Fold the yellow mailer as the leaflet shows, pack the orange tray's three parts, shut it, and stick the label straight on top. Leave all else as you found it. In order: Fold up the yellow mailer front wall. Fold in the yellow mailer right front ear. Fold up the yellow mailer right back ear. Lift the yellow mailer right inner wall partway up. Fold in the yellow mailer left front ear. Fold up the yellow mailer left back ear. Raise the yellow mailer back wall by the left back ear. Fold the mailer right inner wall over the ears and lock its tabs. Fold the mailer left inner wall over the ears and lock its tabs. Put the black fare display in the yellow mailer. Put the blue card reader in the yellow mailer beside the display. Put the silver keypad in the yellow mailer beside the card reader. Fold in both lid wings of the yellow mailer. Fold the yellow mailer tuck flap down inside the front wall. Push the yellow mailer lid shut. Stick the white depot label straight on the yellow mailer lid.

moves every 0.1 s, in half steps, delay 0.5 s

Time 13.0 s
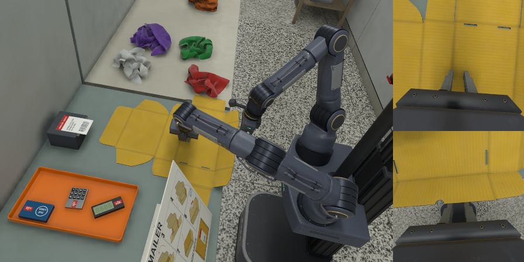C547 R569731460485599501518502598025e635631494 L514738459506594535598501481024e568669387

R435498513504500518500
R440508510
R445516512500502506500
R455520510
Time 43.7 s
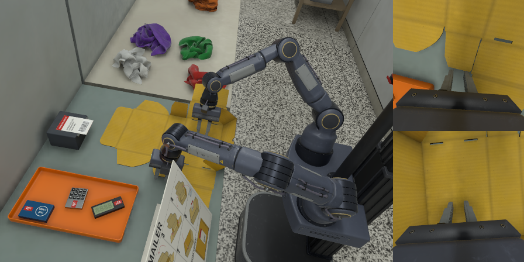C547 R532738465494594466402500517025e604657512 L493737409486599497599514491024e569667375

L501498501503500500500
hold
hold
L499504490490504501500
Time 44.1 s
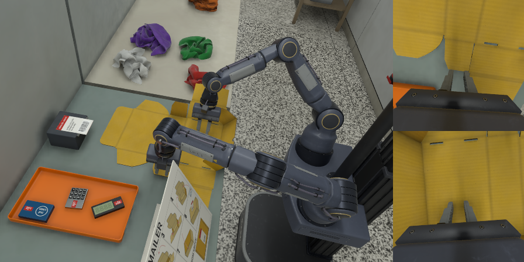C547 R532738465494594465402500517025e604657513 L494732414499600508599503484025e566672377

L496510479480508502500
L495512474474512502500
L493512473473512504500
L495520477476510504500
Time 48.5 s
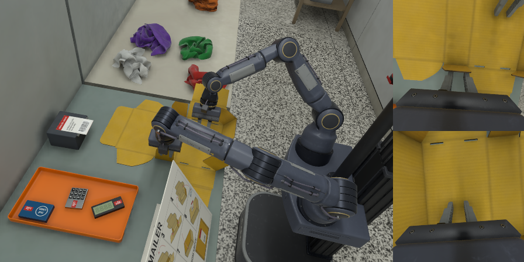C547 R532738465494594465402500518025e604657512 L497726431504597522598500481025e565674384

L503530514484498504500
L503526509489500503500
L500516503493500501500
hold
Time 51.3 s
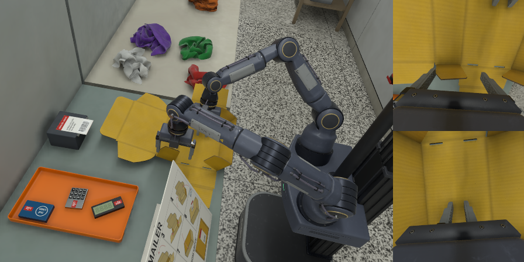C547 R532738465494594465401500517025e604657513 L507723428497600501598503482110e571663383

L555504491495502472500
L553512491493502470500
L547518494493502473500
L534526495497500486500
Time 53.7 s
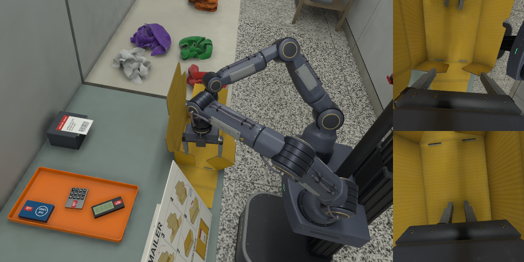C547 R532738465494594465401500517025e604658512 L530717424517598498597483485109e580653375

L499522499501500501500
L499522499
hold
hold
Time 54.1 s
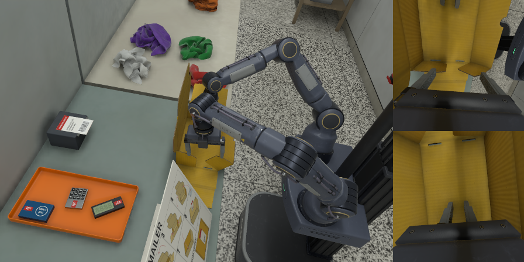C547 R532738465494594465401500517025e604658512 L533719424516599498598484485109e581652374

R497502500500500500500
hold
R499502499
R501502499
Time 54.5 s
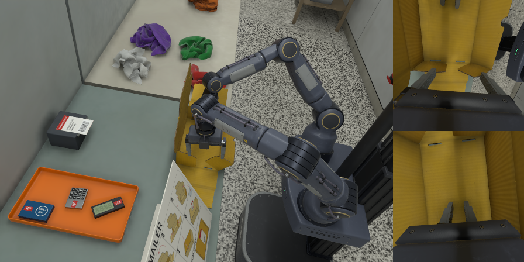C547 R532738465494594465401500517025e604658513 L533719424515599499598485485109e582651373

hold
R500500500
hold
hold
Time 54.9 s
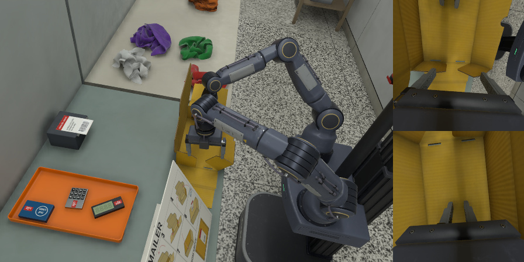C547 R532738465494594465401500516025e604658512 L533719424515599499598485485109e582651373

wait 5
R501512499500500500530 L489524500499500499460
R504524499501502499500 L477526502499500501460
R504526499 L472530502500500506460
L472536502501502507460
L479536504503502517461
R514524497 L483534503502500523500
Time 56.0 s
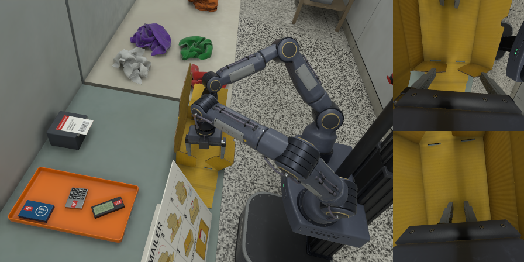C547 R532738465494594465401499517025e604658513 L532719424515599498598485485108e581651373

L492526500503500517500
R516518499 L496524499
R514492506
R515458513503498497500
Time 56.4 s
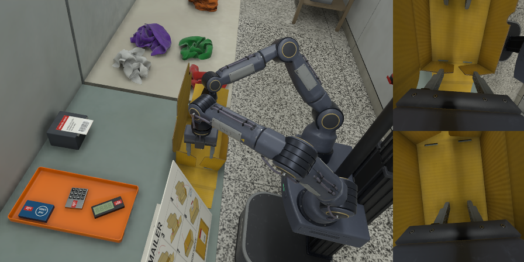C547 R530738466492593465402499518053e604658512 L526721425505600500599495484052e581651373

R508420520503500500500 L499524499
R507404524503502500500
R508406540504502499500
R510418557504502499500
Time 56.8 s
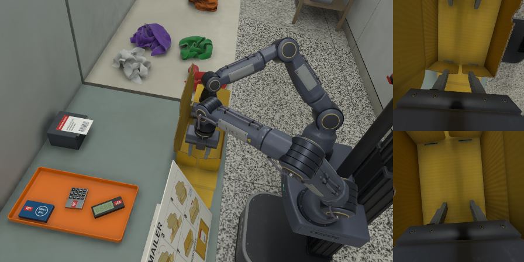C547 R532738466494594466402501518055e604657513 L525721425497600501599504484048e584649372

R511436578506504497500
R514456589509504497500
R515466596509502497500
R515468602509504497500
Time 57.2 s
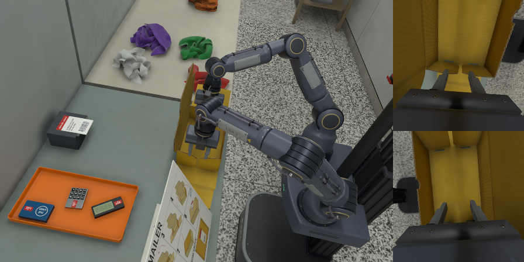C547 R534719472494595468402500519055e611651513 L525721425496600501599504484048e584649372

R512476599509504497500
R511488601510506496500
R504510602513508496500
R498530599514508495500
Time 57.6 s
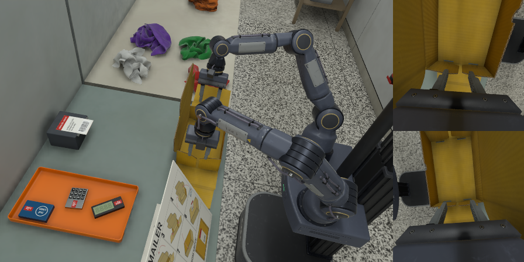C547 R536708491495596473402501521055e617648516 L525721425496600501599504484048e584649372

R494554581513506496500
R496572559511504497500
R499574531
R500560508503502500500
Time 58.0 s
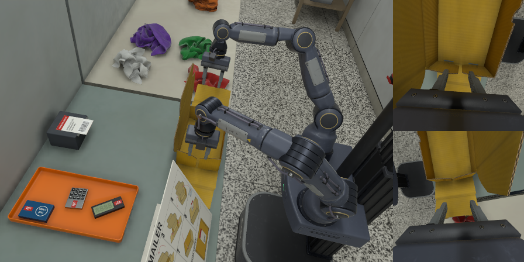C547 R538705513496598481403501526055e619649520 L525721425496600501599504484048e584649372

R500532497
R501510499
hold
hold
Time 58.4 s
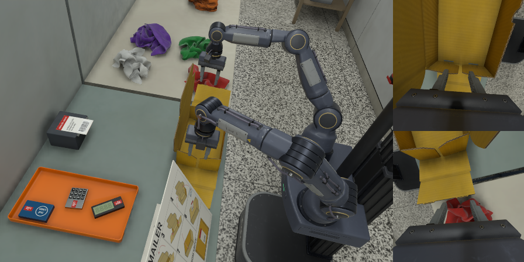C547 R538719527498599488404502529055e616654523 L525721425496600501599504484048e584649372

hold
hold
R499498499
R497498497
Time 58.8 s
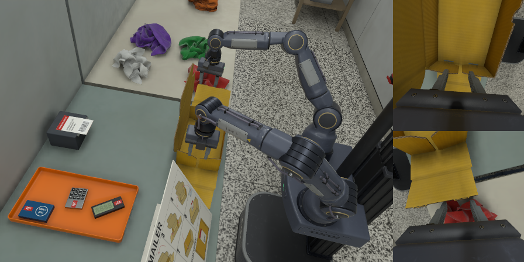C547 R538723527498599488404502529055e616654524 L525721425496600501599504484048e584649372

hold
hold
hold
L501500499500500500500
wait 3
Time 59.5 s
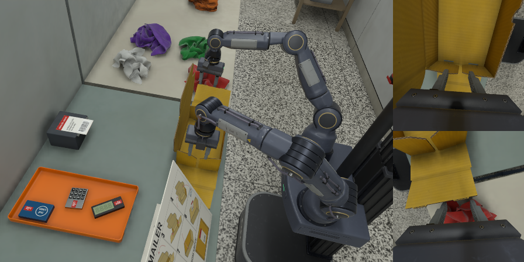C547 R537723526498599488404502529055e615655524 L525721425496600501599504484048e584649372

L501498499500500500500
hold
hold
hold
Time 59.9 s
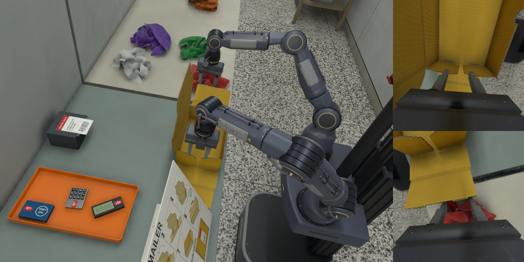C547 R537723526498599488404502529055e616654524 L525721425496600501599504484050e584649372

hold
L501498499
hold
hold
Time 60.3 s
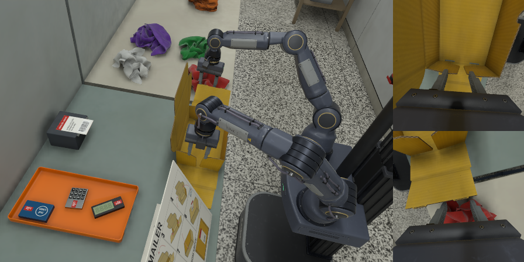C547 R537723526498599488404502529055e616654524 L525720425496600501599504484050e585648372

hold
R510492493497508500500 L504518499499500496503
R517482489494518497500 L504530499500500492500
R519480488493522498500 L504532499499500490500
R514480486493524498500 L504530499499500490500
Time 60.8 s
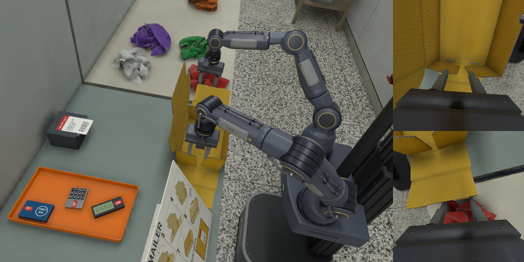C547 R537723526498599488404502529055e616654524 L525720425496600501599504484050e585648372

R510476482489528497500
R502472476487532496500
R499472470486534494500 L501532499499500496500
R499474467486534494500
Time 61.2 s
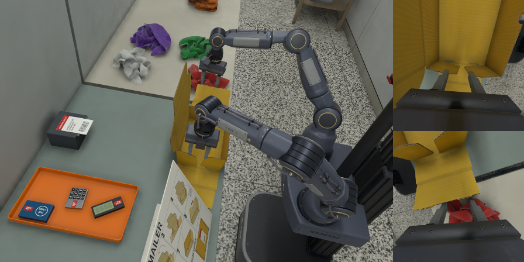C547 R540720525497599485408503539055e618652524 L525720425498600501599502484051e584649372

R499478465486534494500
R498480460485532493500
R497484456485532493500
R498488458485532493500
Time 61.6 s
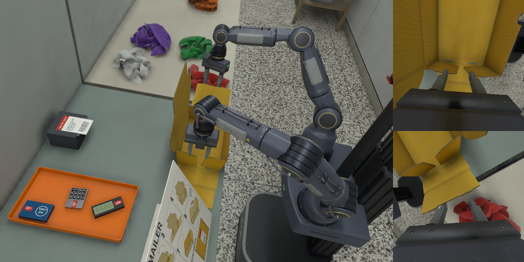C547 R541715520496597477420510558055e620650523 L526720425500600500599500485051e583650373

R499496462487526493500
R499502467490522493500
R499506470490518493500
R501506472492518494500
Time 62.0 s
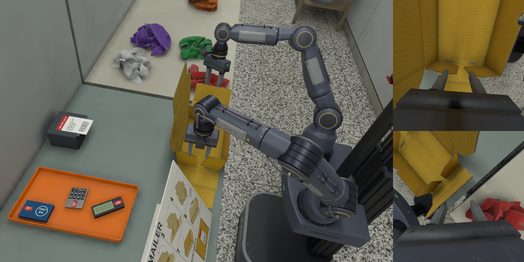C547 R541711511494594467440523576055e621648521 L526720425500600500599500485051e583650373

R502504468493524490500
R504502463493530487500
R505502459495534486500
R505504456496532484500
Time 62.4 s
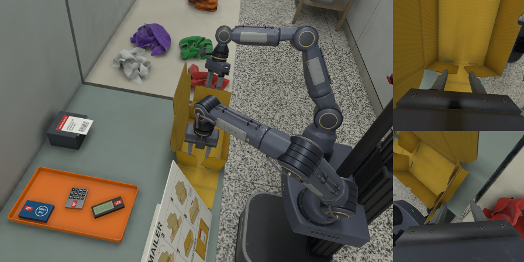C547 R541711505493592461453531582055e622647521 L526720425500600500599500485051e583650373

R505506462497526486500
R503506472499520487500
R503506477499518487500
R505508479499516487500
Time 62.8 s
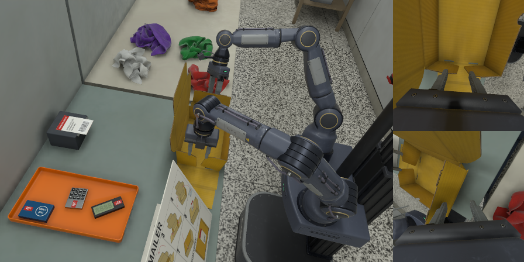C547 R542711497492590458474539588055e623645518 L526720425500600500599500485051e583650373

R505510482499516487500
R505512482497514489500
R505514482497514489500
R506514483500514486500
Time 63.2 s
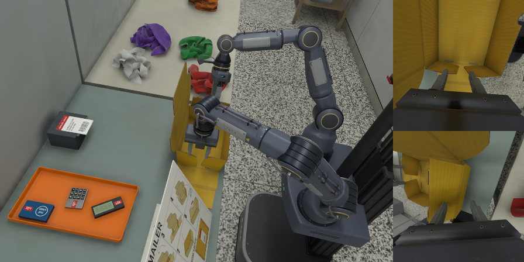C547 R543712491494590458494542591055e623644516 L526720425500600500599500485051e583650373

R509522480506514477500
R510532479513514471500
R510538482519506468500
R512542486523496466500
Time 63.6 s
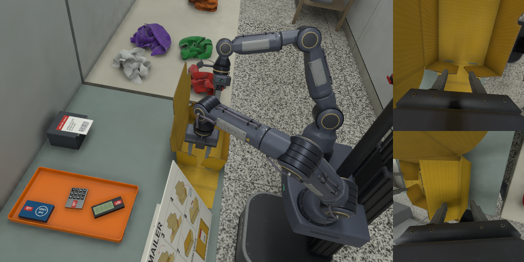C547 R544715487497590457508544590055e621644514 L526720425500600500599500485051e583650373

R513544488526492469500
R513556485529488472500
R516572485530486471500
R497502497500500500500 L497502497500500500500
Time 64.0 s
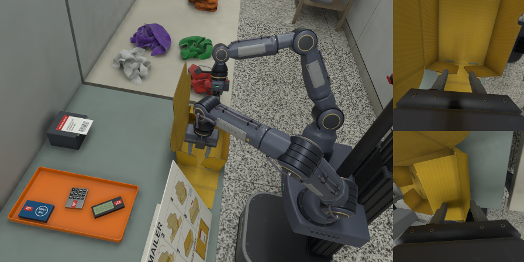C547 R545720483509593463524534591055e615646510 L526720425500600500599501485051e583650373

R497502497
R500506500500500503500
R504506496
hold
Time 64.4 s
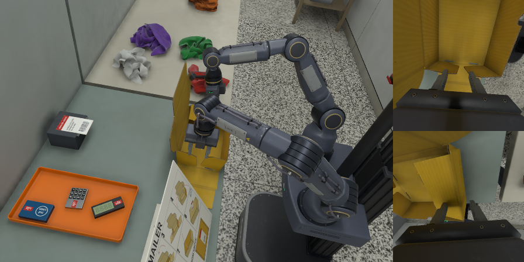C547 R545720484524595479524515596054e606650503 L526720425499600500599501485050e583649373

L503506500
L503516500500500500500
L504526501501502501500
L503528500
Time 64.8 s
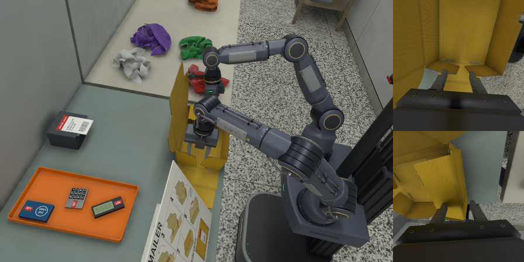C547 R544720484521594474525520595055e609650505 L525720424498600500599502485053e584649372

hold
L503526500
hold
L503526500499502499489
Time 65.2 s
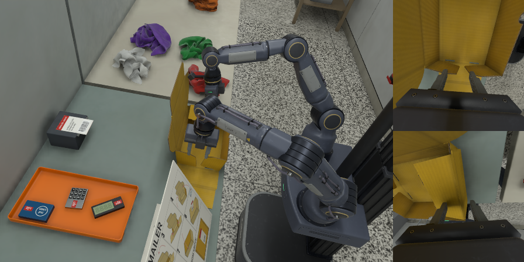C547 R544720484521594475525520595055e609649504 L525720425497600501599503485052e584649372

hold
hold
hold
L501520499500500497500
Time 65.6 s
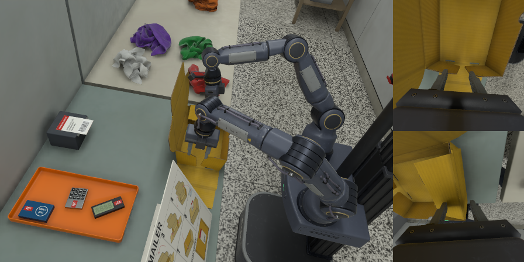C547 R544720484521594475525520595055e608649504 L525720425497600501599504485051e584649372

hold
hold
L500524500501500504500
L500526500501500510500
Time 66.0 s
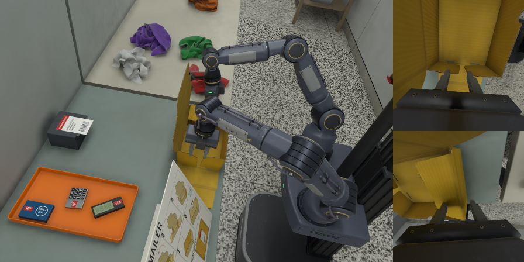C547 R544720484521594475525519595055e608650504 L525721425496600501599504484039e584649372

L501528499501500507500
L501526499
hold
hold
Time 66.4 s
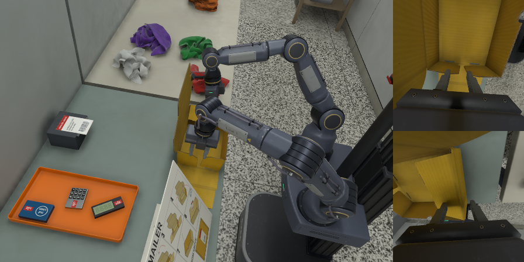C547 R544720484521594475525519595055e608649504 L525721425495600501599506484039e585648372

L503526497499500496492
hold
hold
hold
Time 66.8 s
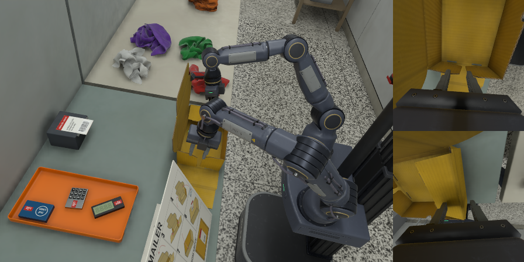C547 R544720484521594475524519595055e608650504 L525721425490599502598510485038e586647371

L501520499500500500500
L501522499501500504500
L501524499500500506500
hold
hold
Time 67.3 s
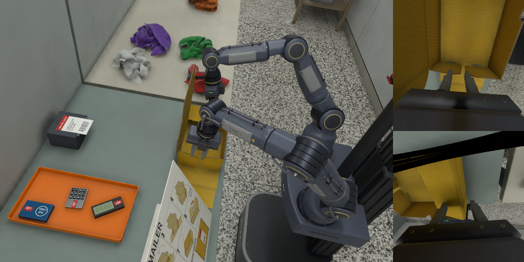C547 R544720484522594475524519595055e608650504 L525722425490600502598510485029e586647371

R506508489496496501500 L501524499
R509518480493494504500 L499524499
R509526483
R503528492
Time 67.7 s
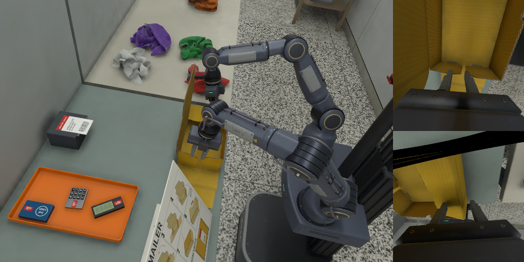C547 R544720484522594475524519595055e608650504 L525722425486599502598514485028e588646370

R500520497
hold
hold
hold
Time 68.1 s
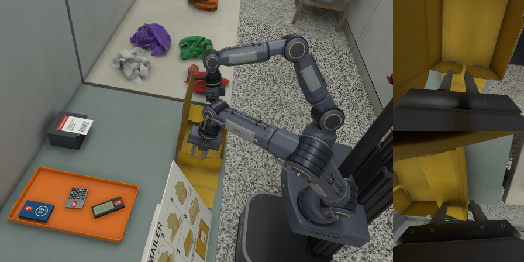C547 R545723481520594473522523595055e609649505 L525722425486599502598514485029e587646370

R503510500511496492500
R506518503523492481500
R507528504527490476500
R507534513526490478500
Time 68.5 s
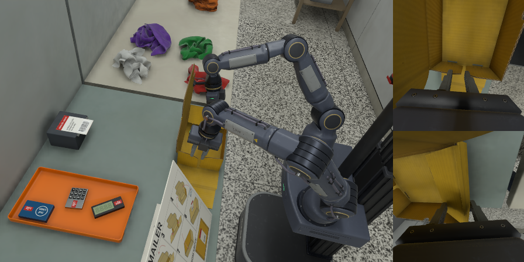C547 R546726481520594473522523595055e608650505 L525722425486599502598514485029e587646370

R505538517519492485500
R504536516510496490500
R503522511
R503512506
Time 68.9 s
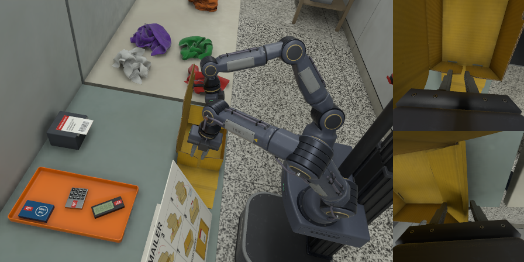C547 R546728481530594483519511597055e602653500 L525722425486599502598514485029e587646370

hold
hold
R504508507500500497460
R504508510499500496460
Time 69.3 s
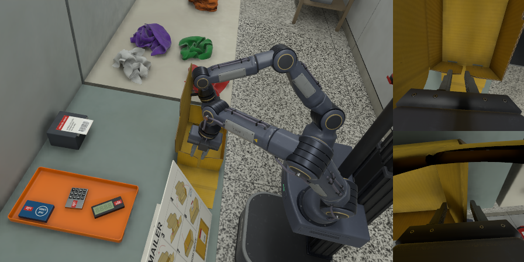C547 R547735484539592496515498599056e598657497 L525722425486599502598515485029e587646370

R504508510499502496460
R504508510
R504508510493506496500
R505506509490508496500
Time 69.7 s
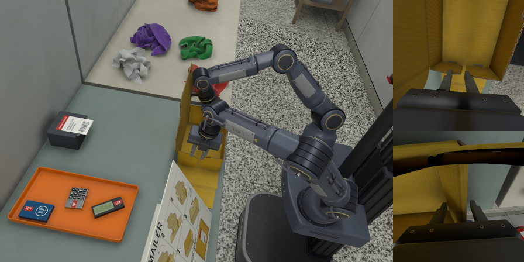C547 R547735484538593496514498599056e598657497 L525722425486599502598515485029e587646370

R504508510496506496500
R505508509504502493500
R504508507506500494460 L500524500500500497500
R504506507503502494472
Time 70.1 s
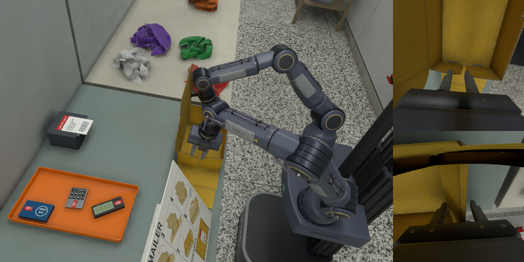C547 R547735484537593496514499599056e599657497 L525722425486599502598515485029e587646370

R504506507500502494500
hold
L500524500
hold
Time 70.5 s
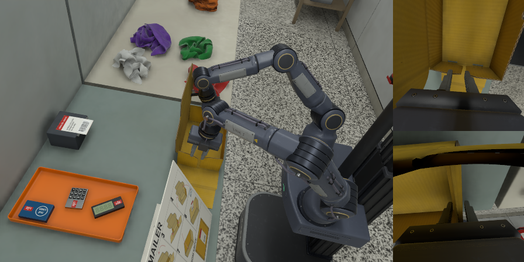C547 R547735484537593496514498599017e599657497 L525722425485599503598515485029e587646370

hold
hold
hold
hold
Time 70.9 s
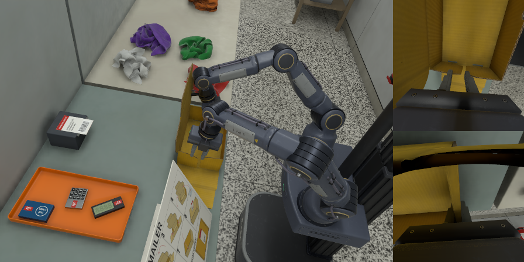C547 R547735485537593495515499599009e599657498 L525722425485599503598515485029e587646370

R504508501502500493508
R504514501
R507520502502498490500
R507528502
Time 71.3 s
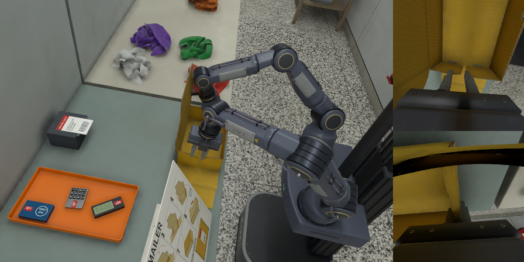C547 R547735485537593495516499599008e599657498 L525722425485599503598515485029e587646370

R510534502502500487508
R510540502500500486500
R510540502500500483508
R511542500500500483508
hold
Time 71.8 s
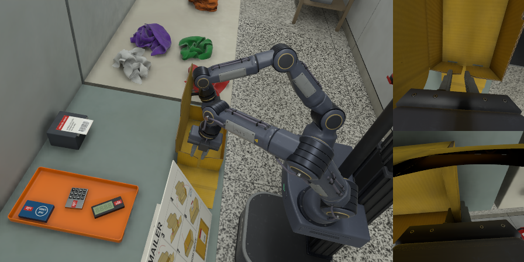C547 R547735485537593495516500599009e598657498 L525722425485599503598515485029e587646370

hold
hold
hold
R513532502500500480506 L499492484496500493523
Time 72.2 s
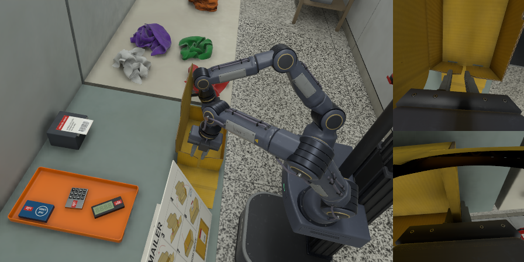C547 R547737485536593495515499599010e598657498 L525722425485599503598515485029e587646370

R513526502499500482500 L499466470492502491500
R511518500499500484500 L501458455487502493500
R510512502500500486500 L502470448485502490500
R508508500 L501488463489500494500
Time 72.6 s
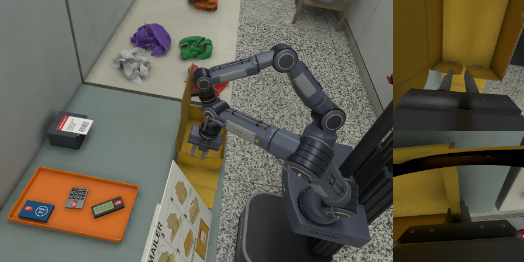C547 R547737485535594495515499599010e599657498 L525722425485599503598515485029e587646370

R508504500500500489500 L503496486494500497500
L504498499
R508506500 L503498500500500500500
hold
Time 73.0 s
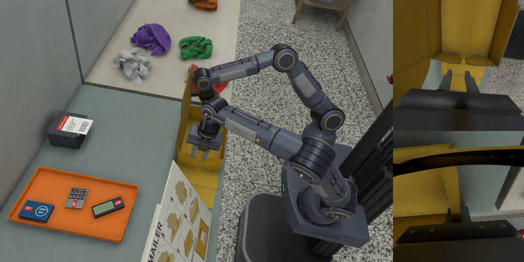C547 R547737485535594495515499599009e599656498 L525716416491599495598508483042e589645369

hold
hold
hold
L501502501
